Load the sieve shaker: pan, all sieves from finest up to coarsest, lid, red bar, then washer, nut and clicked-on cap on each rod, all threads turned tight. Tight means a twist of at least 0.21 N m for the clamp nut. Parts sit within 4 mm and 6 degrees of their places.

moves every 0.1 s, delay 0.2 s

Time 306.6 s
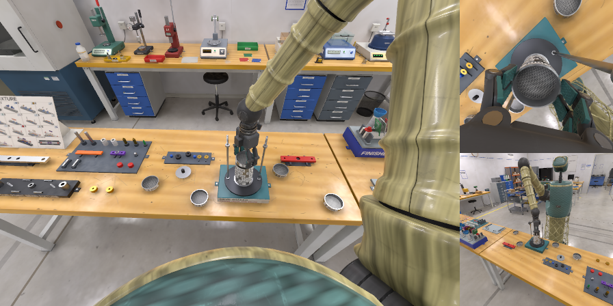C545 R518642384500600500552500414079e565482343 E485546

hold
R500500499
hold
hold
hold
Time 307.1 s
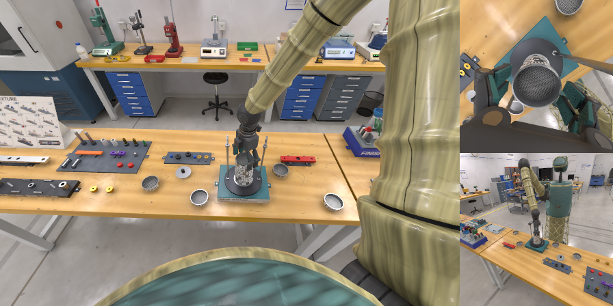C545 R518644384500600500552500414093e564483344 E485546

R499493500
R499484500e510493492
R500472500e518487485
R500461500e523483478
R500453499e526480473
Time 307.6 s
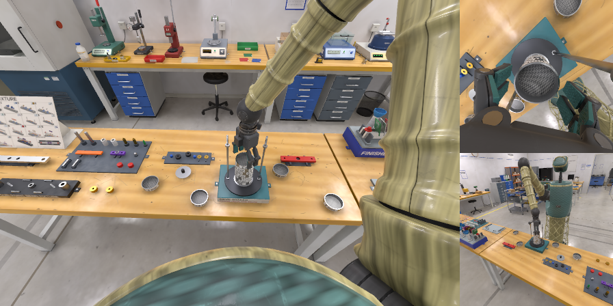C545 R518637384500600500552500414093e568480340 E485546

R499448499e526480470
R496447499e522481470
R492450497e516483472
R482457493e505485478
R472468490e492488485
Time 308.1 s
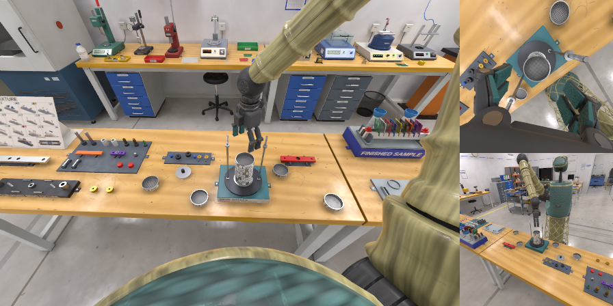C545 R516611383500600500552500414093e580469325 E485546

R465488487500498500500e479493497
R462507485500496500500e472499507
R465526486499493500500e467507518
R470539488499492500500e464513524
R473546490500492500500e463516527
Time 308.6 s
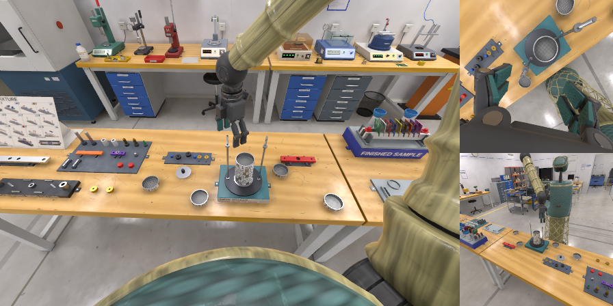C545 R499607376500600500557500418093e568467324 E485546

R474548490500492501500
R476547490500492501500
R477548490500492501500e457522524
R476548490500492501500e456524523
R476548490501492501500e455526521
